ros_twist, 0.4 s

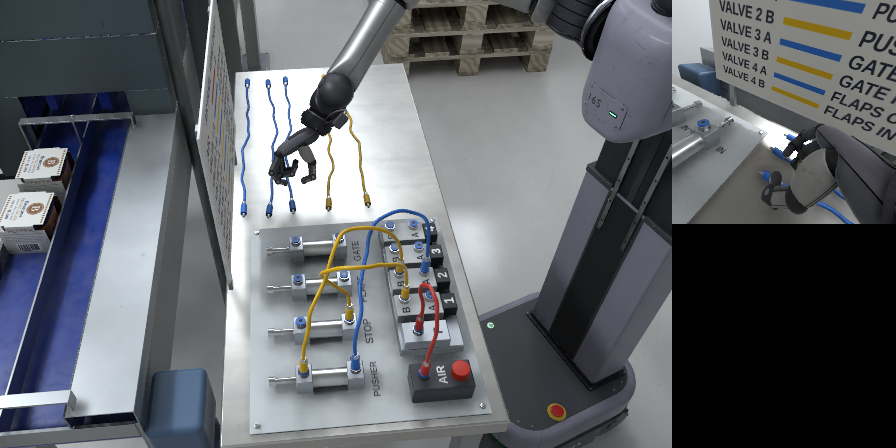R 593 -258 56, 16 53 -83, 95 -31 -1, 14, tips 14 21 91, 14 58 92, 5 36 63, -8 34 55. Base. Camera 892 588 893, -29 -62 -73, -91 42 -1

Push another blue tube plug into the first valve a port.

twist: {linear: {x: 0.010, y: -0.001, z: -0.045}, angular: {x: -0.06, y: 0.01, z: -0.03}}
gripper: {position: 0.014}
thumb: {thumb_x: 0.000, thumb_y: 0.000, thumb_z: 0.000}
index: {index_x: 0.000, index_y: 0.000, index_z: 0.000}
middle: {middle_x: 0.000, middle_y: 0.000, middle_z: 0.000}
ring: {ring_x: 0.000, ring_y: 0.000, ring_z: 0.000}
cmd_vel: {linear: {x: 0.000, y: 0.000}, angular: {z: 0.000}}
